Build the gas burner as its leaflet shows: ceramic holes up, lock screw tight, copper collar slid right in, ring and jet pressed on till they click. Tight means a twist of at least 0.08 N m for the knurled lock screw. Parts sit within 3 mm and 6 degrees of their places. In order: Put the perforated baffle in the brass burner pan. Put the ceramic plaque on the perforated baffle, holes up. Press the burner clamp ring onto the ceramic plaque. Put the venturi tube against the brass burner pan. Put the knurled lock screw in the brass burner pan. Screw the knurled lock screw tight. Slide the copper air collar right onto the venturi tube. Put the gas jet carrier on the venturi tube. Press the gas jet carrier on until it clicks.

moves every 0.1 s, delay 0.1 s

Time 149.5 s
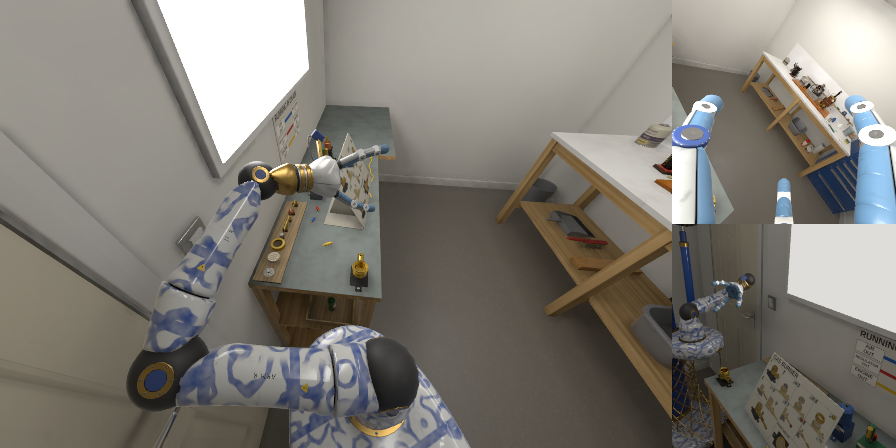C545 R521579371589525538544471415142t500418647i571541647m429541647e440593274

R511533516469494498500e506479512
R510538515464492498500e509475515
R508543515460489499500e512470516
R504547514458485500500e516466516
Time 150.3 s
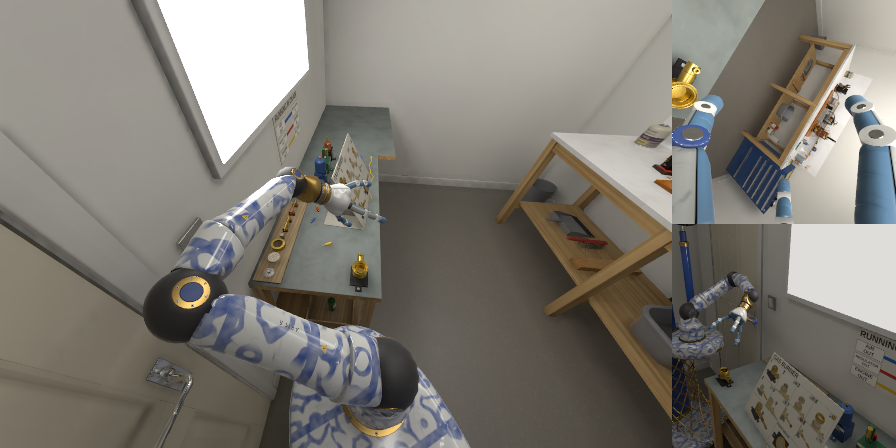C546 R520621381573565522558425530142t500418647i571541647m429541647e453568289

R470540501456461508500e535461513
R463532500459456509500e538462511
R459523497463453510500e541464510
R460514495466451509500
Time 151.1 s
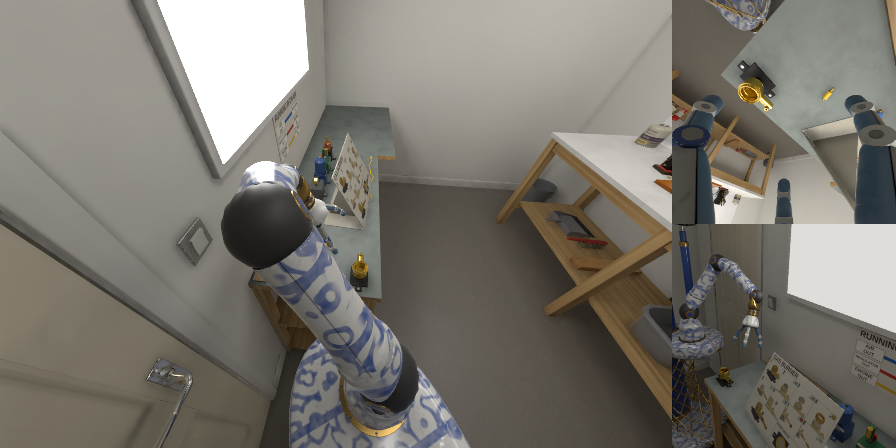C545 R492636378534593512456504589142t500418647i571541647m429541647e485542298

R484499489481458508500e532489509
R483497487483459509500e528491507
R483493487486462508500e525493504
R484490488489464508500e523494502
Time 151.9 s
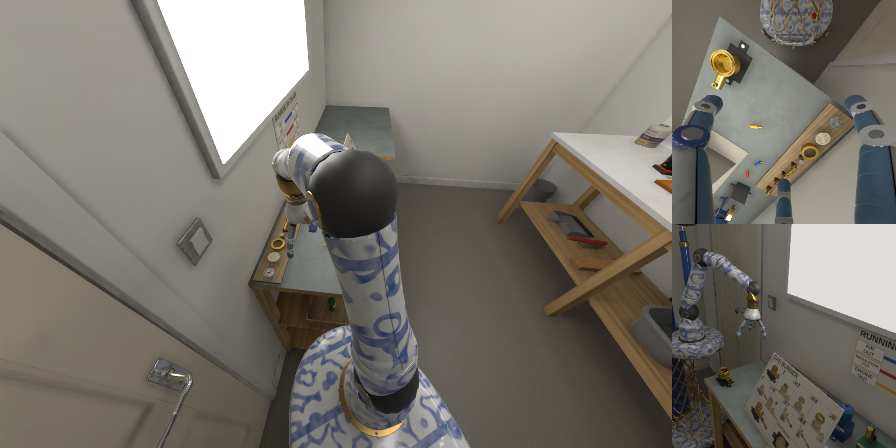C545 R477627368504600501401504490142t500418647i571541647m429541647e506536299

R493489494498480504500e510498496
R494491495499484503500e508498496
R496492496500489502500e505498497
R497495498500493502500
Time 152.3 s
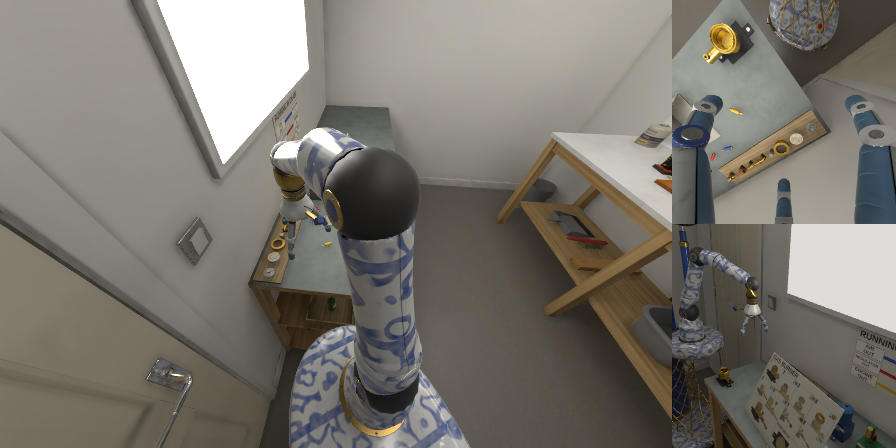C545 R475624366501600500405501470142t500418647i571541647m429541647e510535297

hold
R500500500
hold
hold
B501501499
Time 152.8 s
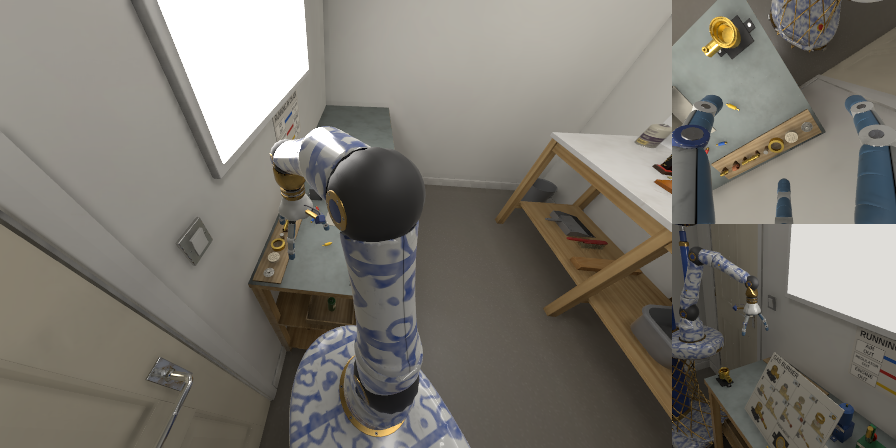C545 R474623366500600500406500467142t500418647i571541647m429541647e510534297

B506508494
B516520487
B525530480
B529536475
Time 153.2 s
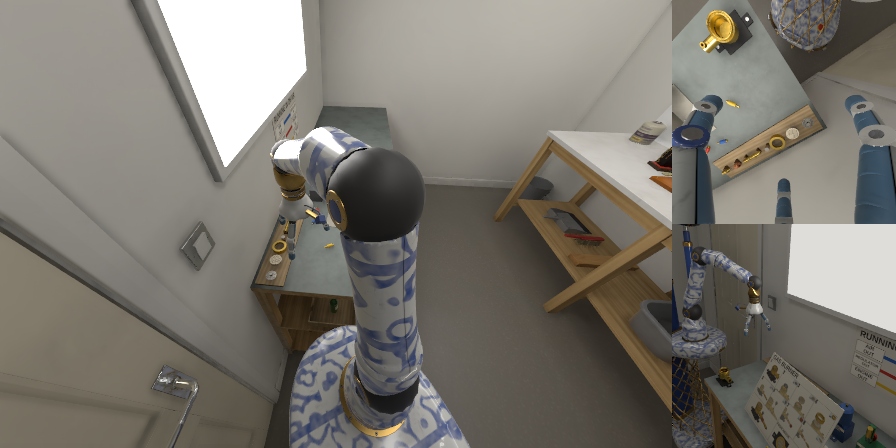C545 R474623366500600500406500467142t500418647i571541647m429541647e510534297

B530537474
B527533477
B520524483
B510512491
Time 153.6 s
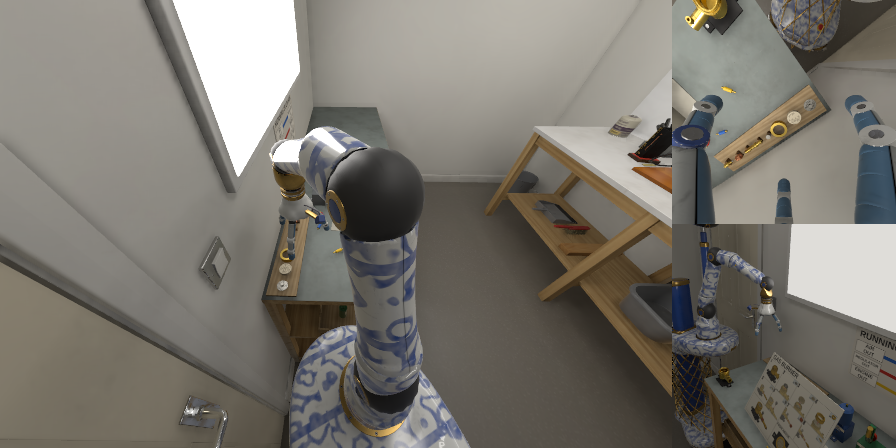C546 R474624366500600500406500467142t500418647i571541647m429541647e511534297

R503499499500500500500
hold
hold
hold
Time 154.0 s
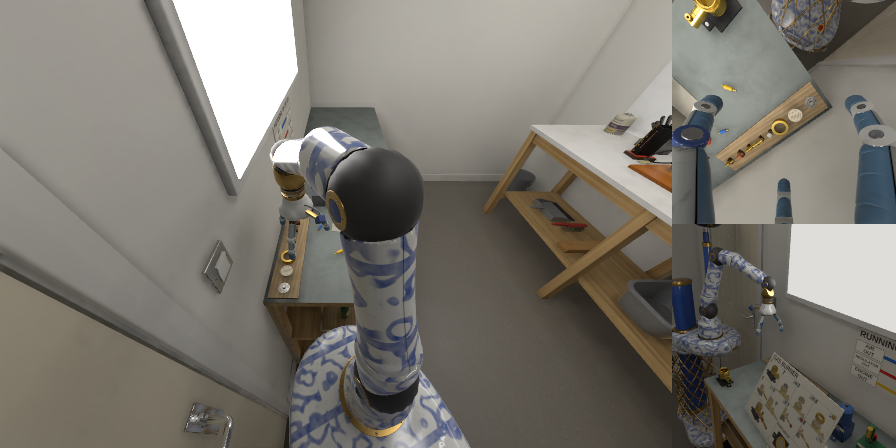C546 R474623366500600500406500467142t500418647i571541647m429541647e510534297

hold
R499503499t500502500i499499500m501499500
R497506498t500507500i494496500m506496500
R496508497t500512500i490494500m510494500
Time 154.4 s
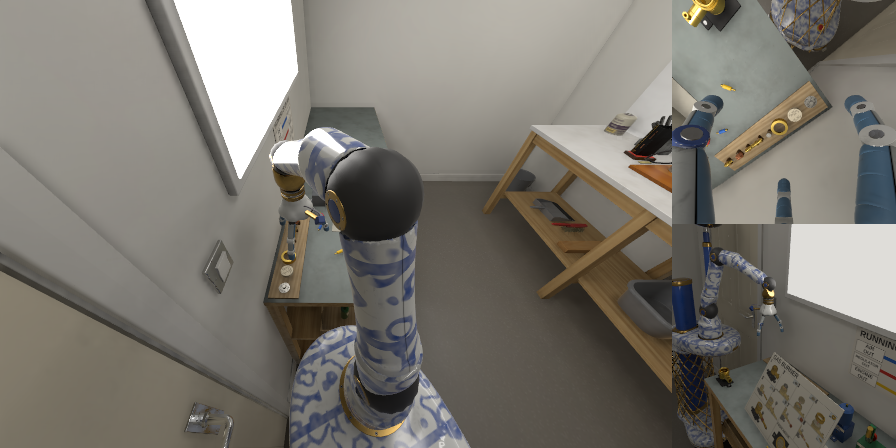C545 R474625365500600500406500467142t500421647i569539647m431539647e510535297

R497509497500501500500t500511500i490495500m510495500
R497509497t500509500i491495500m509495500
R496509497t500506500i491495500m509495500
R496509497t500505500i491495500m509495500
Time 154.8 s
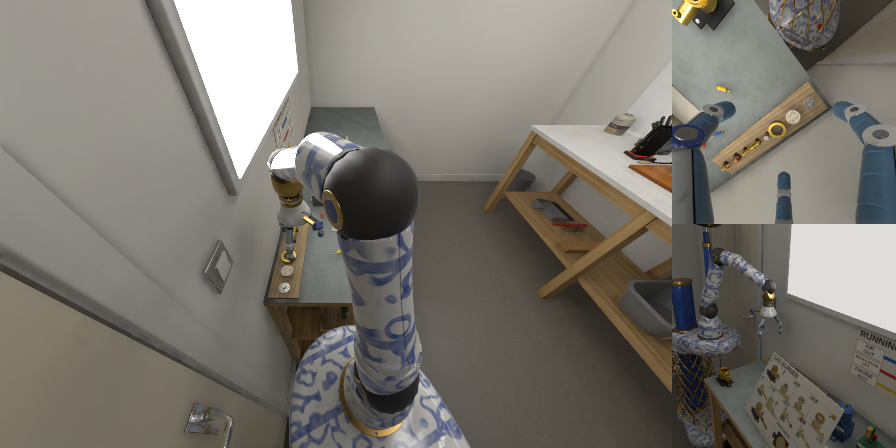C545 R472630364500600500405500468111t500435647i555532647m445532647e509535298

R496509497t500505500i491495500m509495500
R496508497500501500500t500506500i491495500m509495500
R496508497t500507500i491494500m509494500
R496509497t500508500i490494500m510494500
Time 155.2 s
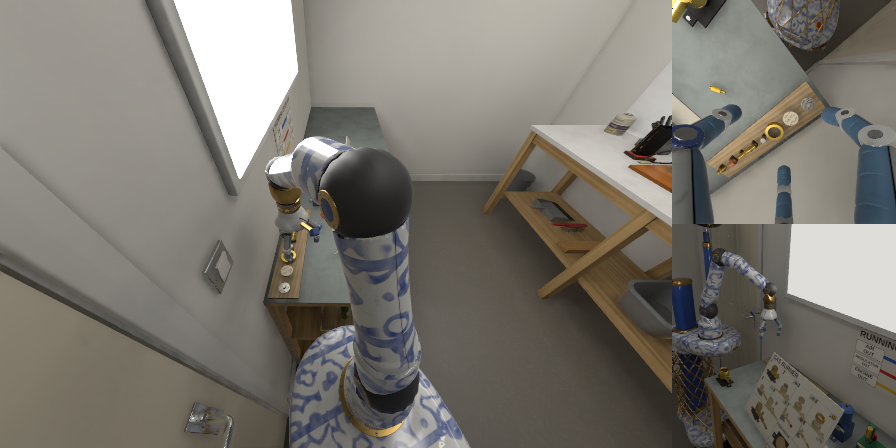C545 R470633363500600500405500469093t500441647i545526647m455526647e507535299

R496509497t500508500i490494500m510494500
R496509497t500508500i490494500m510494500
R496509497t500508500i489494500m511494500
R496508497500501500500t500510500i489494500m511494500
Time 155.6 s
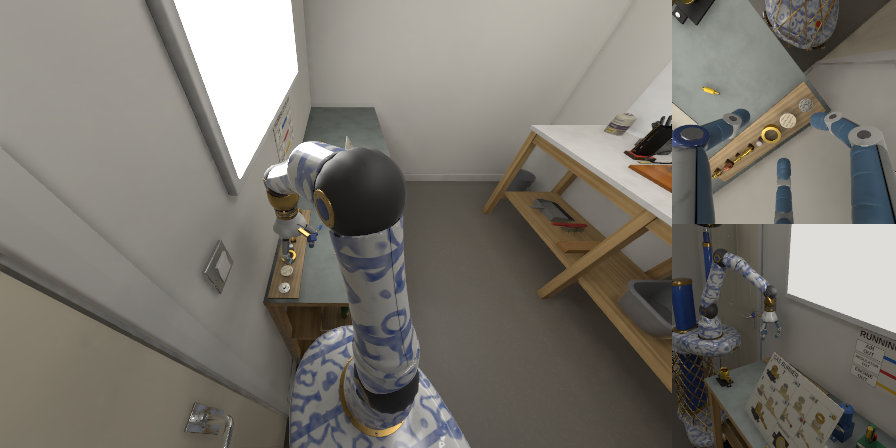C545 R468637361500600500405500469068t500451647i534519647m466519647e506536300

R497508497t500512500i489494500m511494500
R497509497t500512500i489493500m511493500
R496509498t500513499i489494499m511494499
R496509498500501500500t500513499i494497499m506497499
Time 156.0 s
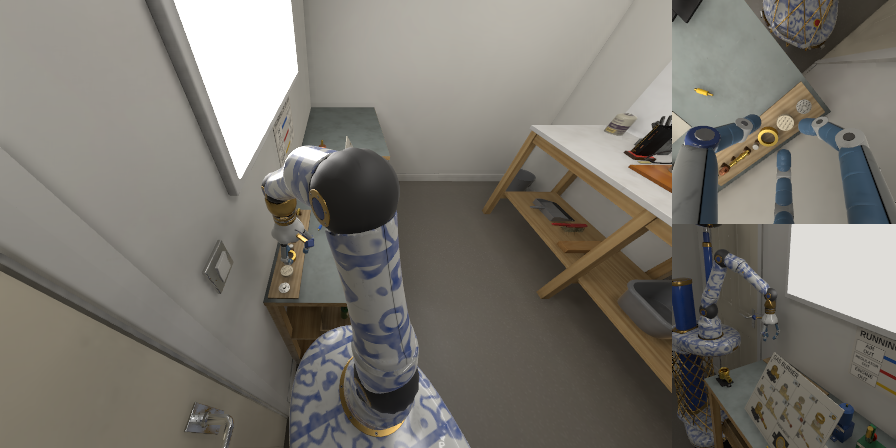C545 R466642360500600500405500470035t500468647i519511647m481511647e505537302

R496509497t500513500i495498500m505498500
R496508497t500511500
R497509497t500506497i489493495m511493495
R497509497t500502500i499499500m501499500
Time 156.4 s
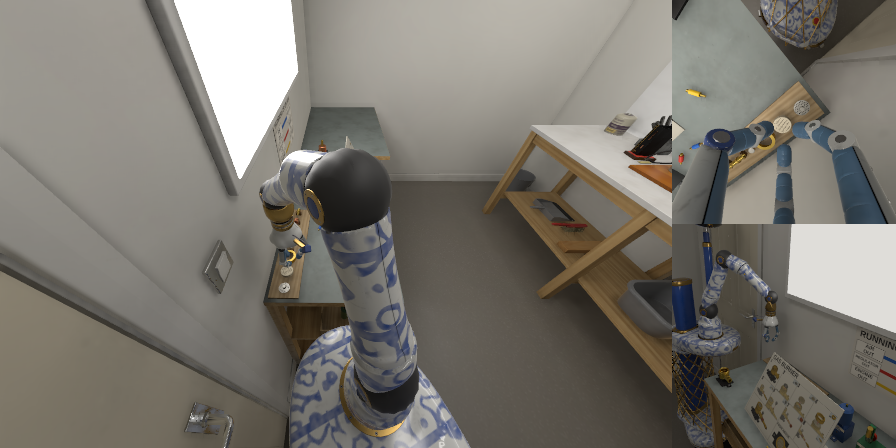C545 R465646359500600500404500470016t500481645i512507645m488507645e503538303

R496509497500501501500t500501500
R496508497t500501502
R496508498
R496509497
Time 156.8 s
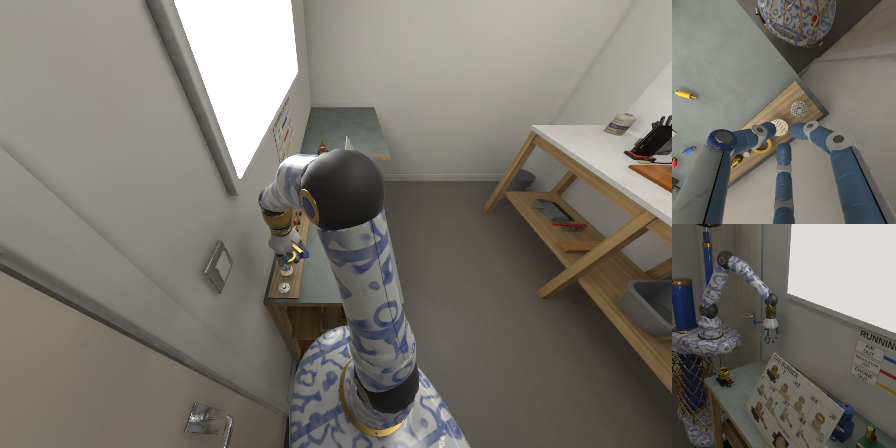C545 R463649358500600500404500471020t500481647i515509647m485509647e502538304

R496510497500501500500
R496509498
R496508498
R496509498
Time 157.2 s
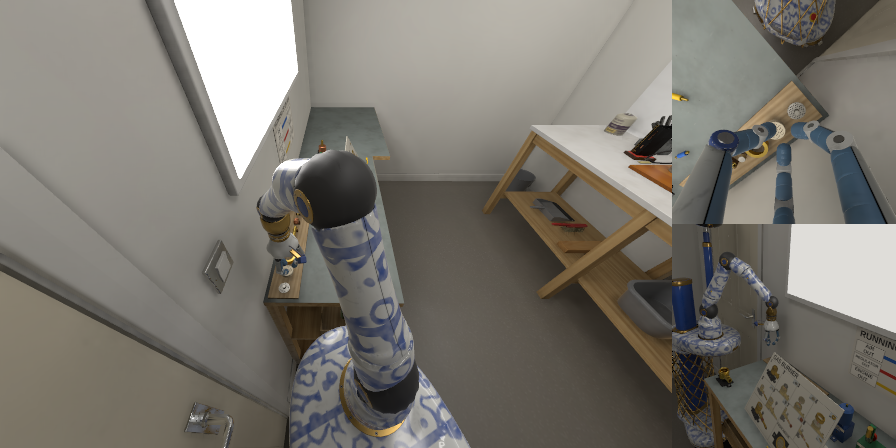C545 R461653357500600500404500472020t500481647i515509647m484509647e500540306

R496509498501501500500
R496509498
R496509498
R496509498
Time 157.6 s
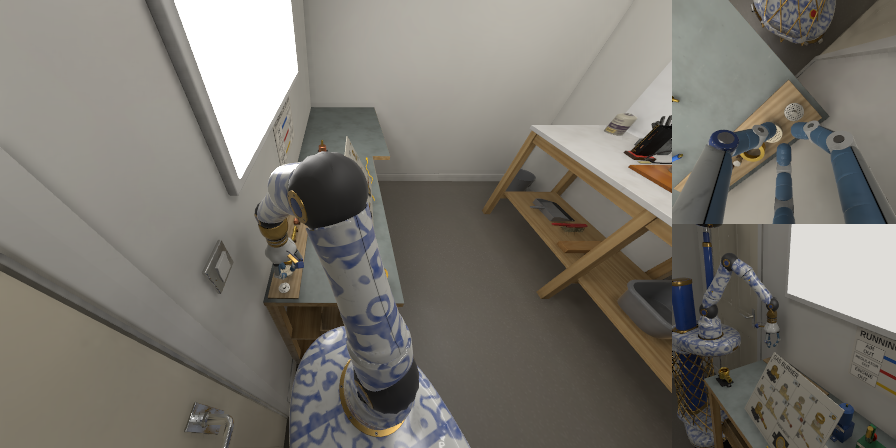C545 R459658356500600500404500473020t500481647i515509647m484509647e497541308

R496509498
R496509498
R496509499
R496509499
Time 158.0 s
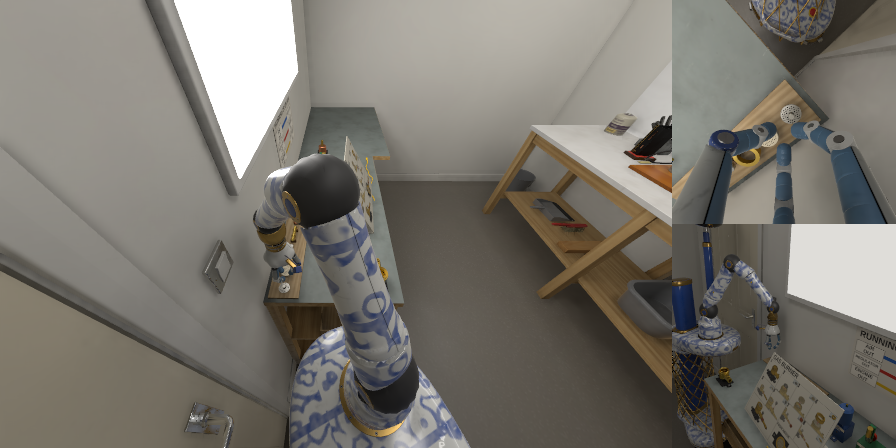C545 R458662355500600500404500473020t500481647i515509647m484509647e495543310

R496509499
R496509499
R495509499
R495508500500500500500
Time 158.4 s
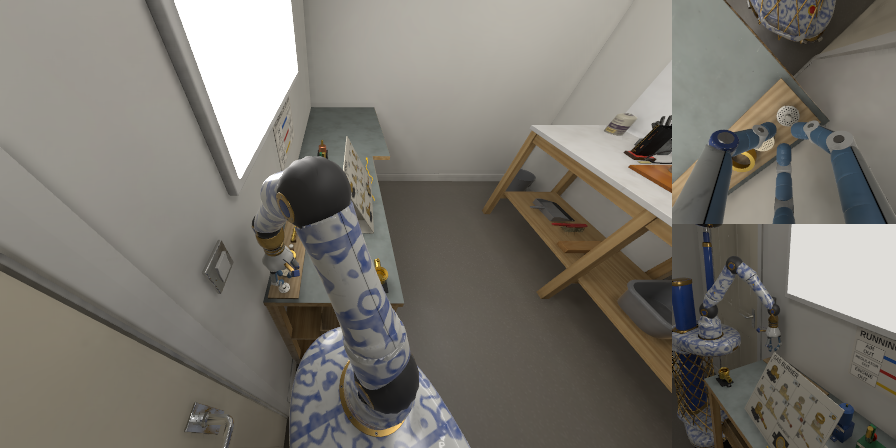C545 R456666355500600500404500473020t500481647i515509647m484509647e492545311

R496508500
R496508500
R496507500
R498504500
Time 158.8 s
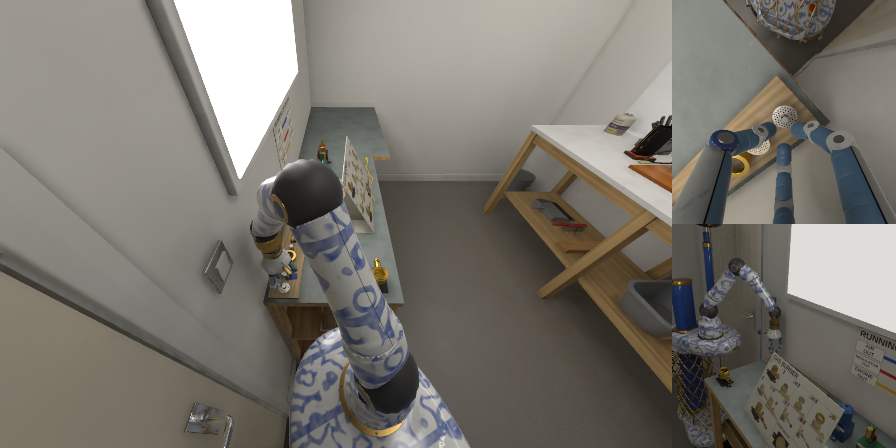C545 R454670355500600500404500473020t500481647i515509647m484509647e490547313

hold
hold
hold
hold
R500504500
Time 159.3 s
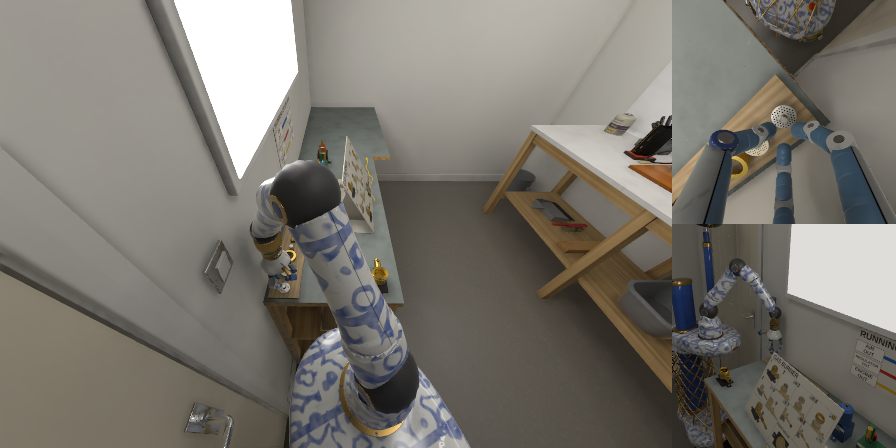C545 R453670355500600500404500473020t500481647i515509647m484509647e490547313

R501508500
R501513500
R500517499
R500516499
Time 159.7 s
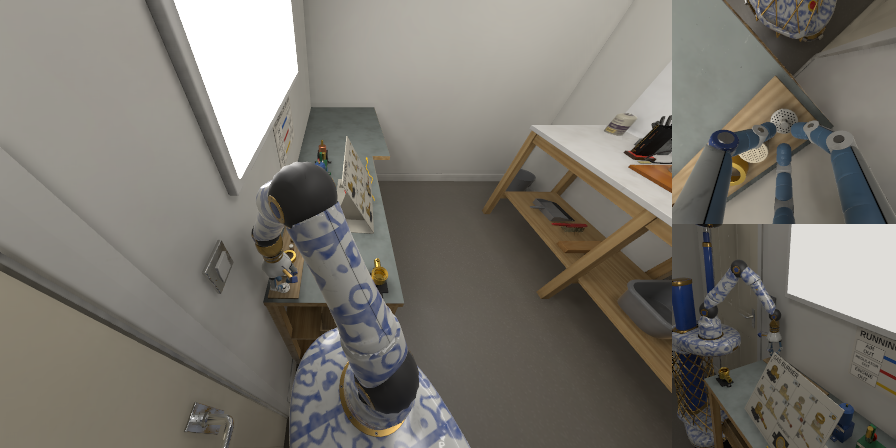C545 R454676355500600500404500473020t500481647i515509647m484509647e488550316

R500513500
R501510500
R500507500
R500504500
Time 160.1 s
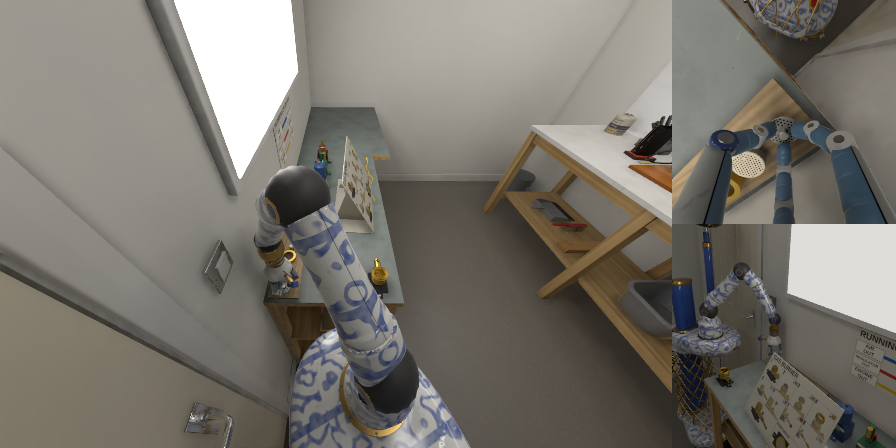C545 R454680355500600500404500473020t500481647i516509647m485509647e486552318

hold
Rt500501500i497498500m503499500
Ri495497500m505497500
hold
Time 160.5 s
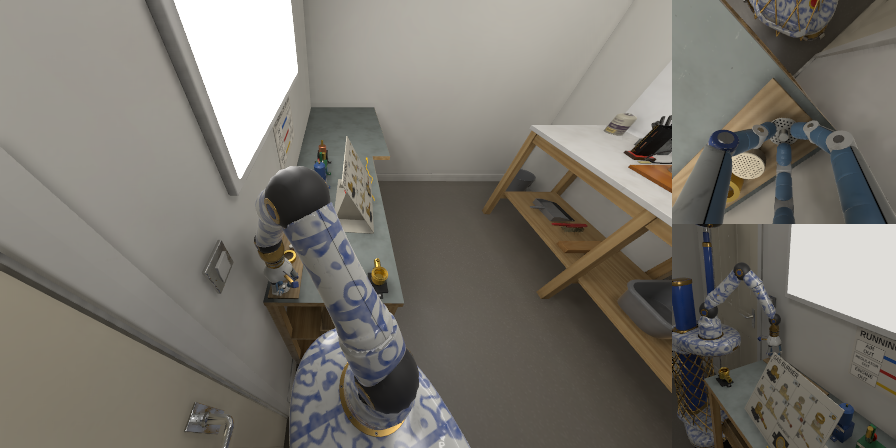C545 R454680355500600500404500473017t500481647i513508647m486508647e486552318

Ri495497500m505497500
Ri495497500m504497500
Rt500502499i498499499m501499499
Rt500506498i495498497m505497497
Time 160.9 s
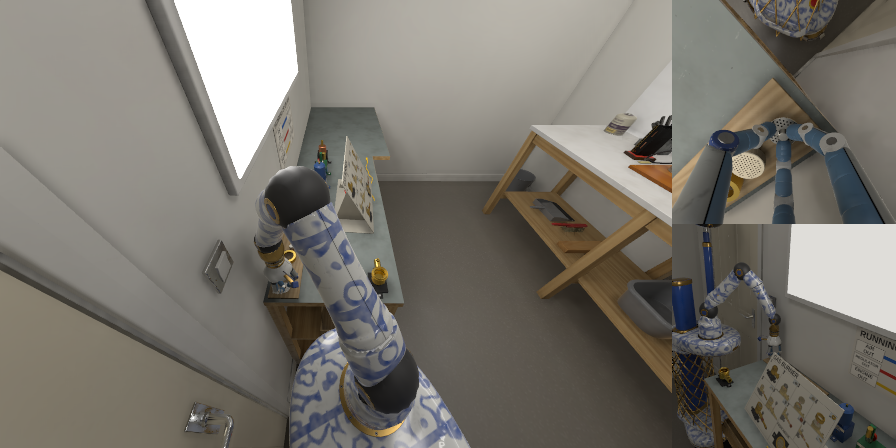C545 R454680355500600500404500473012t500482647i510505647m489505647e486552318

Rt500508497i492496495m509496495
Rt500507497i491495495m510495495
Rt500506497i489495494m511495494
Rt500506497
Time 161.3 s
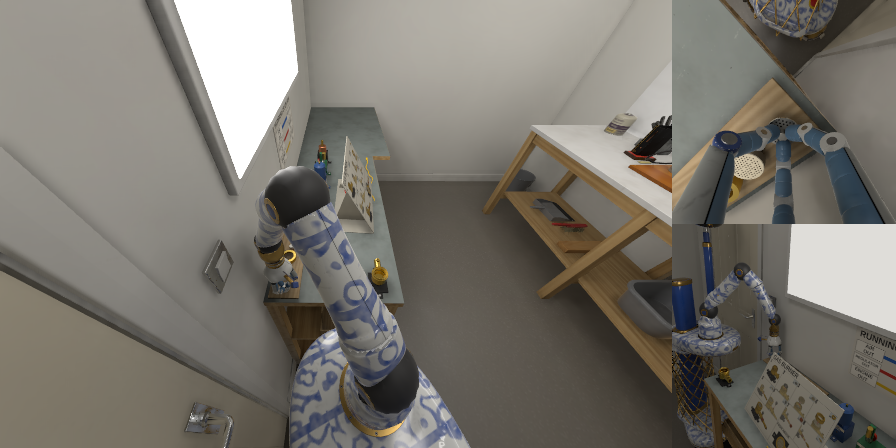C545 R454680355500600500404500473007t500486645i510505646m491505646e486552318

hold
hold
hold
R501495500
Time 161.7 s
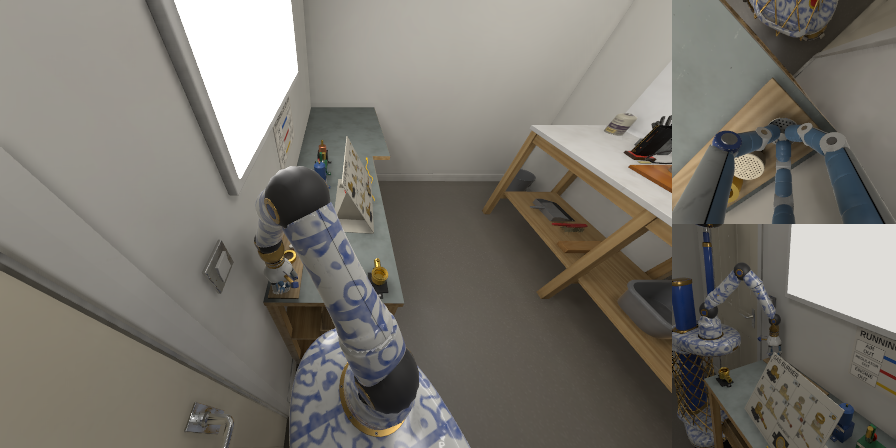C545 R454680355500600500404500473007t500486645i510505646m491505646e486552318

R504488500
R512482501500502500500
R522478502500505500500
R535480503499509500500
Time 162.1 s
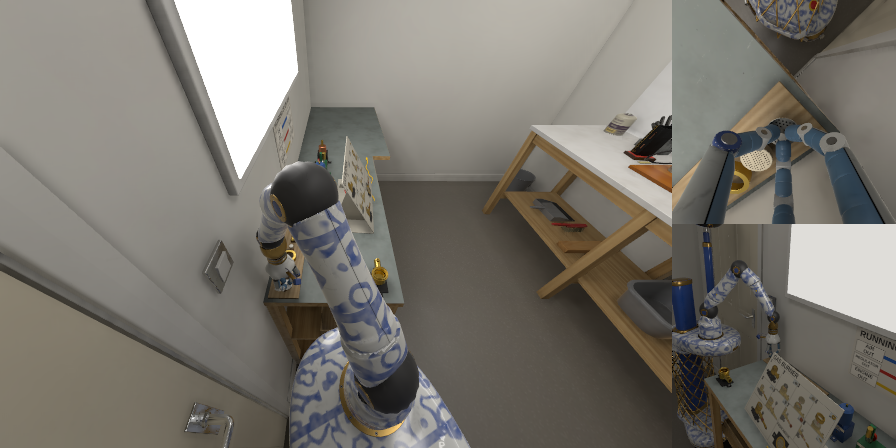C545 R459673355500600501403500476007t500486645i510505646m491505646e491547315

R546483504499512500500
R551485505500513500500
R552486505500513499500
R552487504500513499500
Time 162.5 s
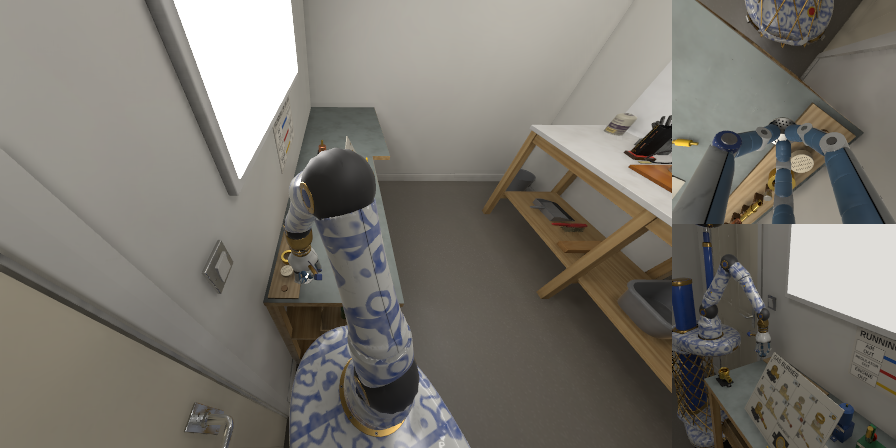C545 R481666357499600500400499496007t500486645i510505646m491505646e504540310

R552488505500514499500
R553489505499515500500
R553491505499515500500
R553492505500515499500
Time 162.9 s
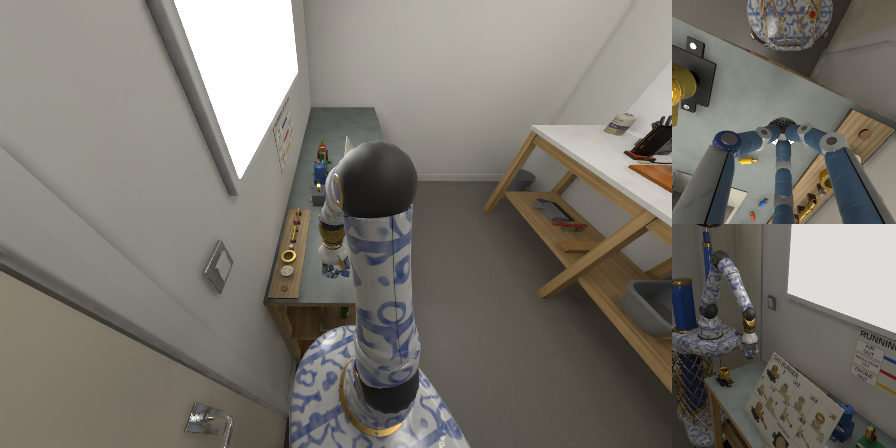C545 R504662359499600500402499518007t500486645i510505646m491505646e514537306

R553493505500516499500
R554494505500517499500
R552495505500516499500
R546497504500515499500
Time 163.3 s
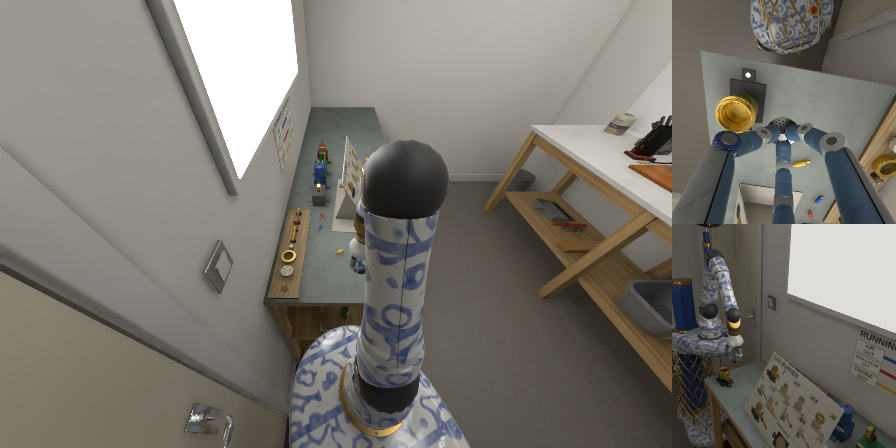C545 R530659361499600501410499544007t500486645i510505646m491505646e520536305

R538499504500514499500e505503507
R525503503500508499500
R514505502
R506504501
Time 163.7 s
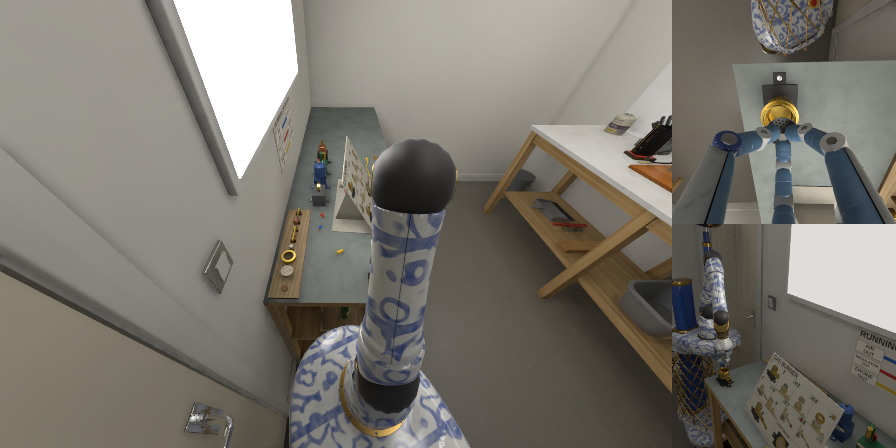C546 R540660361499600500415499553007t500486645i510505646m491505646e523537308

hold
hold
hold
hold
hold
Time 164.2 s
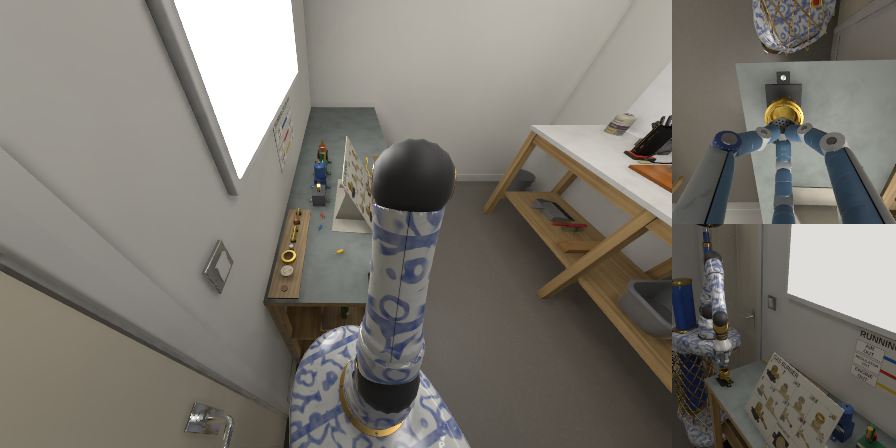C545 R540660362500600501415500553007t500486645i510505646m491505646e523538309

Ri488496494
hold
hold
R500503499
R500508499
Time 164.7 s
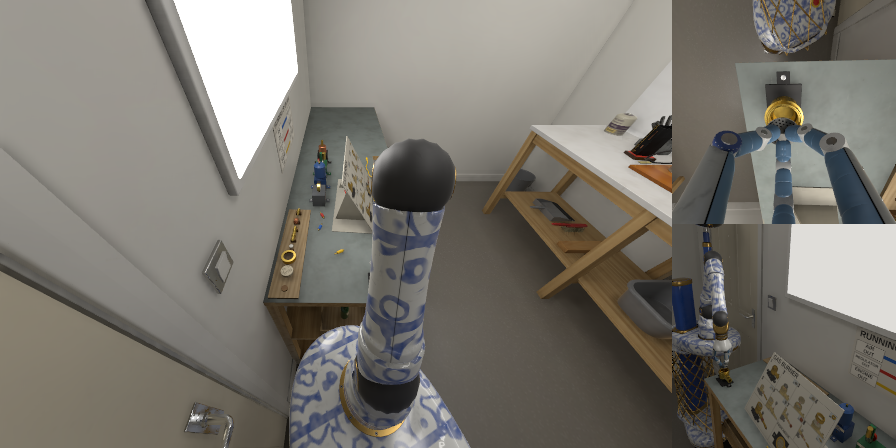C545 R540661361500600501415500553007t500486645i509505646m491505646e523538309

R499511499
R499512499
R499511499
R499509500
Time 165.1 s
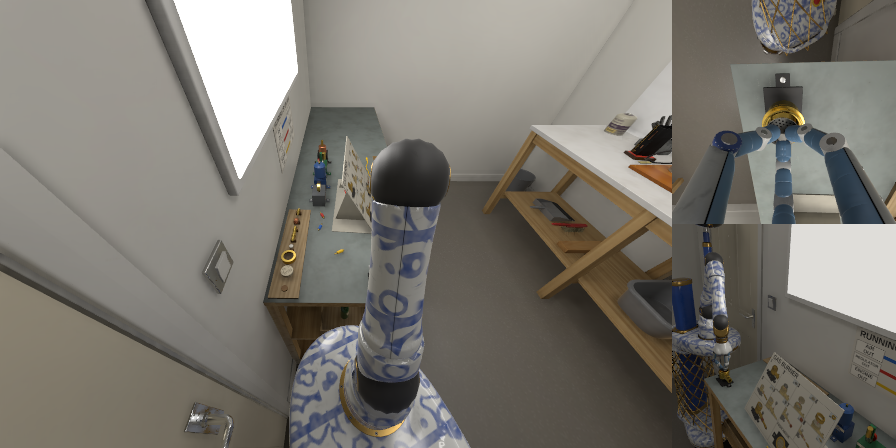C545 R540666361500600501415500553007t500486645i509505646m491505646e523540313

R499507500
R500505500
R501503500
hold
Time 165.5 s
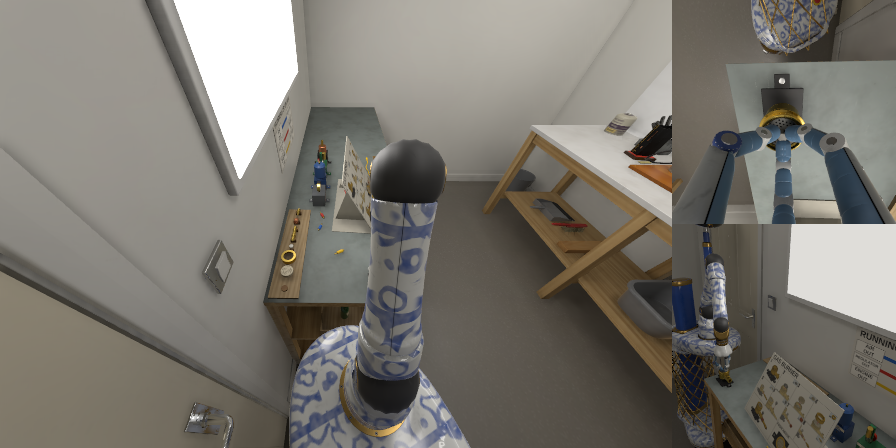C545 R540668361500600501415500553007t500486645i509505646m491505646e523541315

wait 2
Rt500503499i494498497m506498497
Rt500499500i499500500m501500500
Ri501500500m499500500
Rt500498500i501501500m499501500
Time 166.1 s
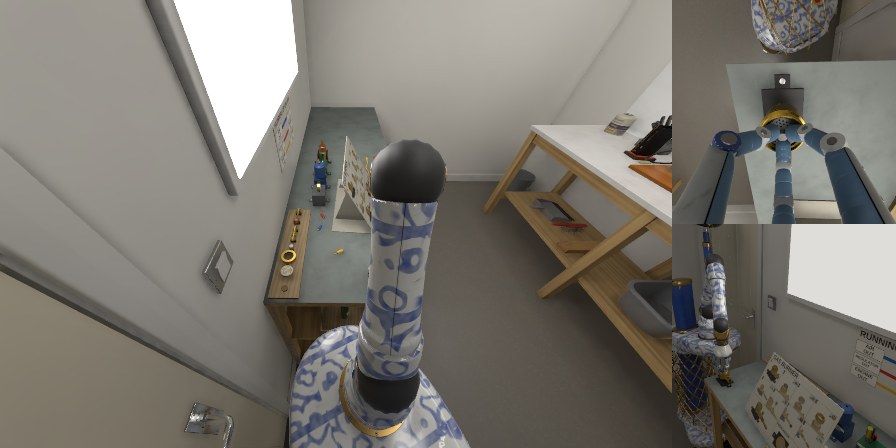C545 R540669361500600501415500553010t500485646i510505646m489505646e523541315

Rt500498500i502501500m498501500
hold
Ri504502500m497502500
Ri503502500m497502500
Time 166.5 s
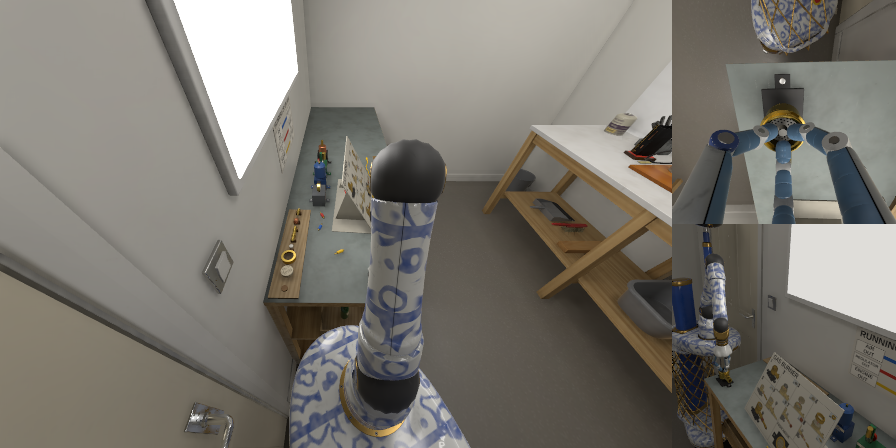C545 R540669361500600501415500553015t500483646i513507646m487507646e523541315

Ri503502500m497502500
hold
Rt500500501i502502501m498502501
Ri502502501m498502501
hold
R499497500t500497500i506504501m495504501
R499491500m494505501
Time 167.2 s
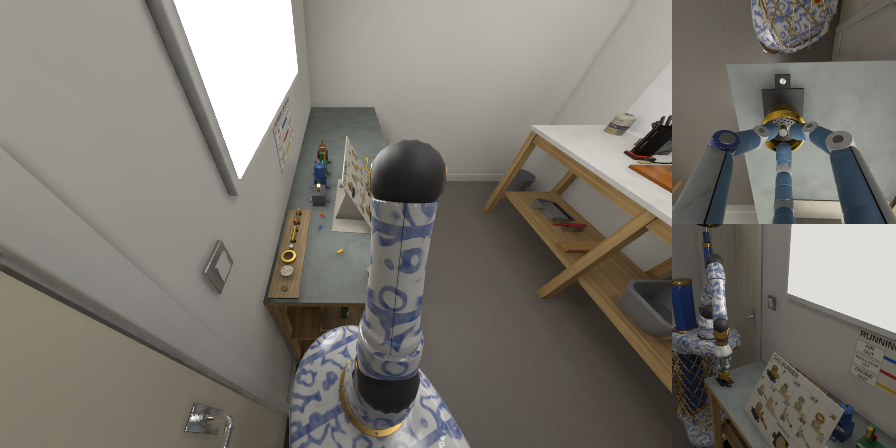C545 R540668361500600501415500553017t500483647i514508646m486508646e523540314

R494484500501499500500t500495500i508505501m492505501
R485477501503497500500t500491500i508504500m492504500
R472479502505492500500t500486500i510506500m490505500
R458489504508487499500t500483500i513507500m487507500
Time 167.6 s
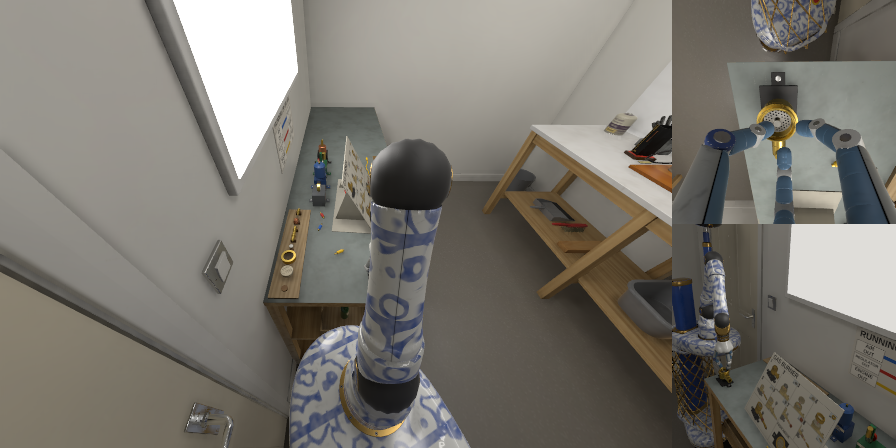C545 R535660362500600504413498550036t500475647i523513647m477513647e521536305

R450498505508485499500
R446501505508484501500
R446502505507484502500
R446503505506484502500
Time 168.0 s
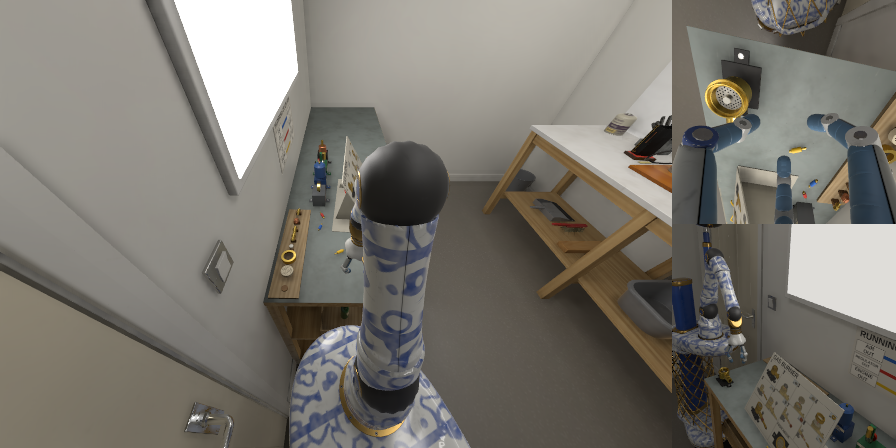C545 R510659365498599517403493525063t500460647i534520647m466520647e516535302

R446504505504485501500
R447505505502487501500
R447505506499488501500
R447506506497489500500
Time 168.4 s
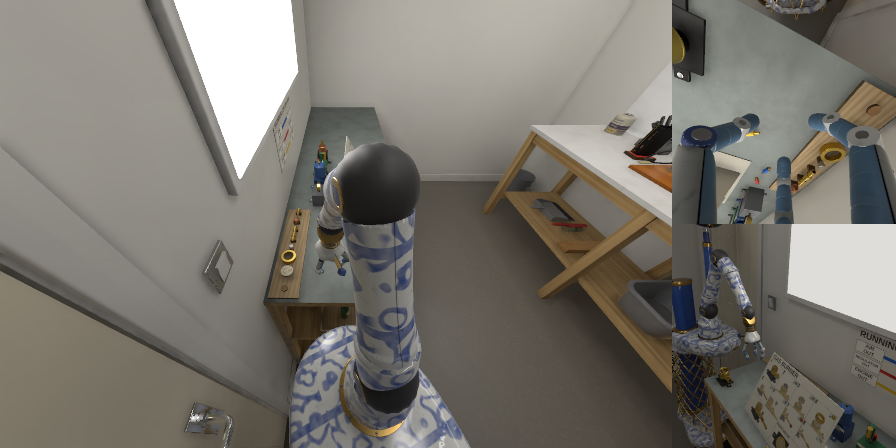C545 R489661367494598519401492507064t500460647i535520647m465520647e508538306

R447507506494489498500
R446507506490488496500
R450508506490489495500e468523523
R458511505492491496500
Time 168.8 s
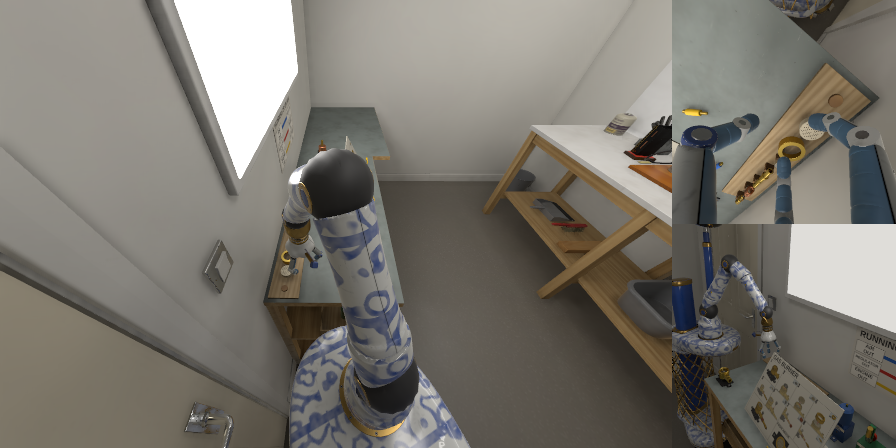C545 R465664369496600507401497490064t500460647i535520647m465520647e495546316

R470512503495494498500
R485513502498497499500
R495510501
hold
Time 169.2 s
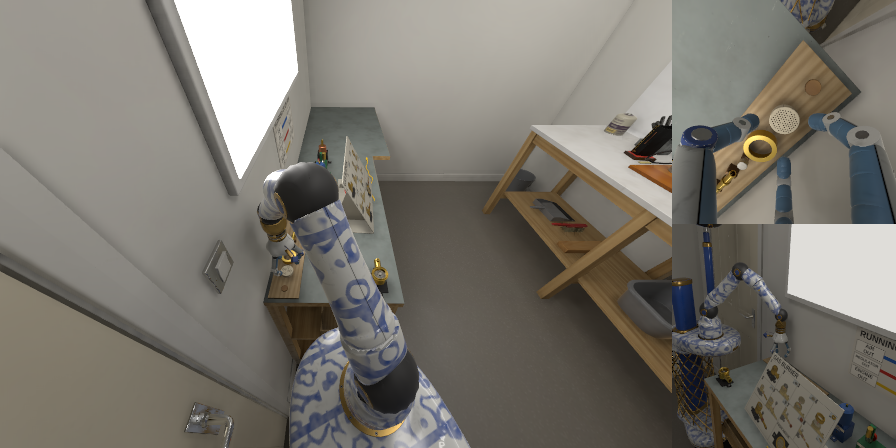C546 R454670371500600500402500482064t500460647i535520647m465520647e488553321

hold
hold
hold
hold
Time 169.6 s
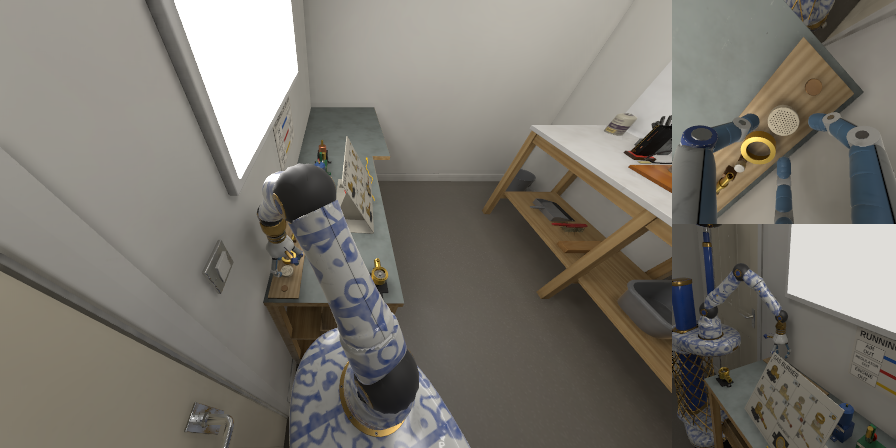C545 R454670371500600500402500482064t500460647i535520647m465520647e488553321

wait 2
R500506500
R500512500
R500515501
R500517501
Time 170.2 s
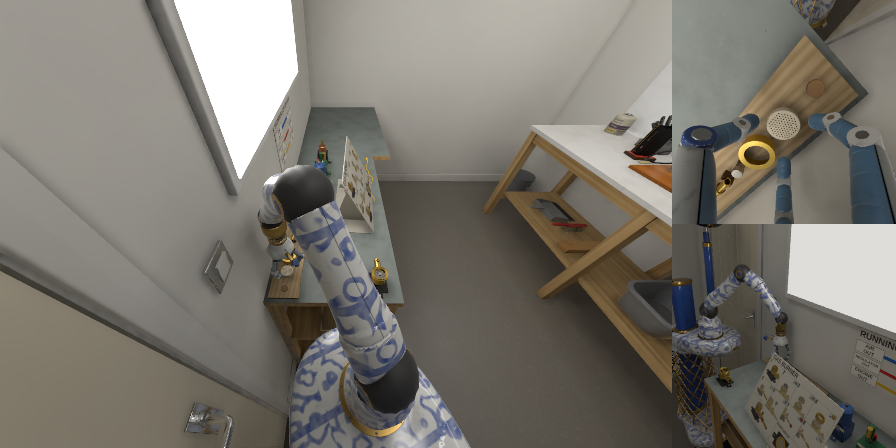C545 R454676371500600500402500482064t500460647i535520647m465520647e487555323

R500515500
R500511500
R501505500
hold
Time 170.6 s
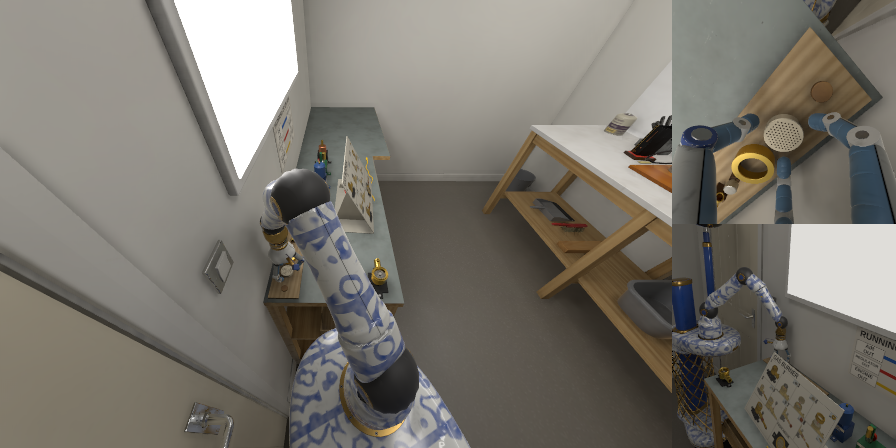C545 R454680371500600500402500482064t500460647i535520647m465520647e486557325

R500500500
Rt500503500i497498500m503498500
Rt500505500i495497500m505497500
Rt500505500
Rt500505500i495497500m505497500
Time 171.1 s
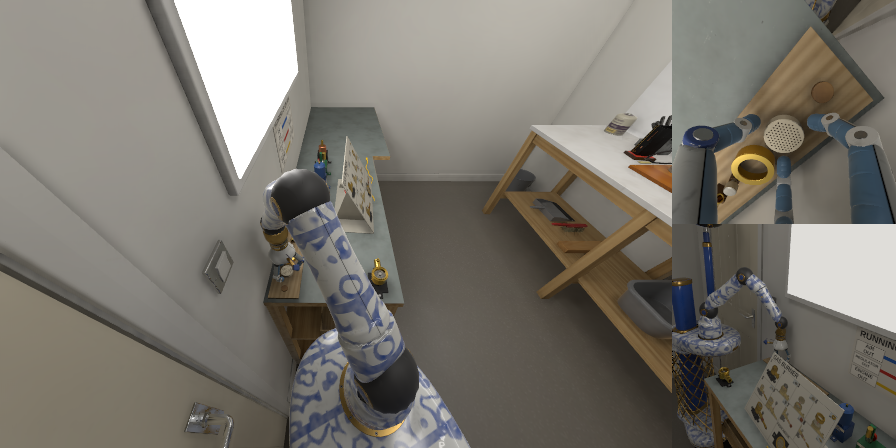C545 R454680371500600500402500482057t500464647i532518647m468518647e486557325

Rt500505500i495497500m505497500
Rt500505500i495497500m505497500
Rt500505500i495497500m505497500
Rt500505500i495497500m505497500
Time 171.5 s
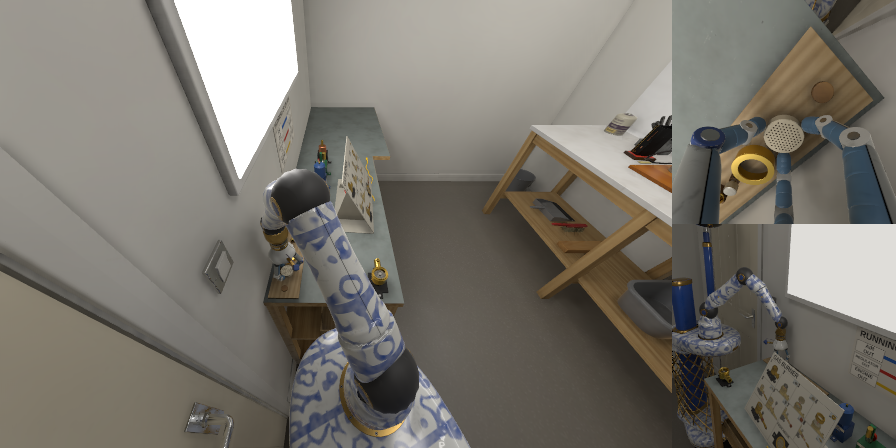C545 R454680371500600500402500482044t500470647i526515647m474515647e486557325

Rt500503499i495498498m505497498
Rt500508497i489494495m511494495
Rt500513495i483490492m517490492
Rt500514495i483490492m518490492
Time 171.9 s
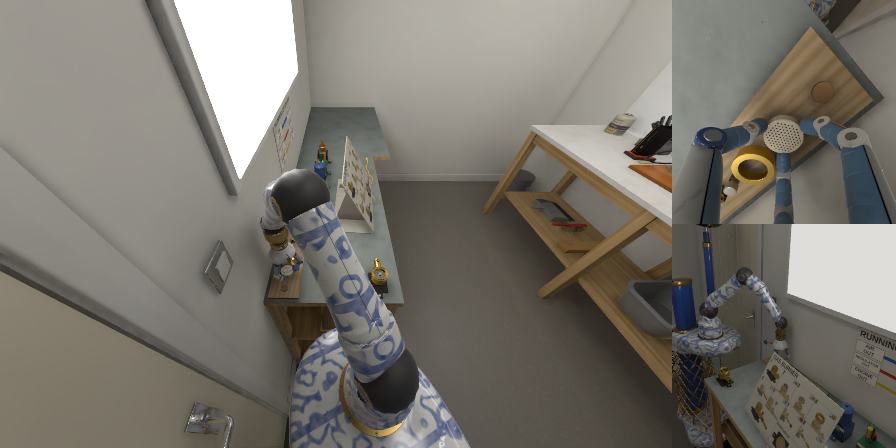C545 R454680371500600500402500482041t500471646i525514646m475514647e486557325

Rt500513495
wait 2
R500495500
R501488500
R506481499
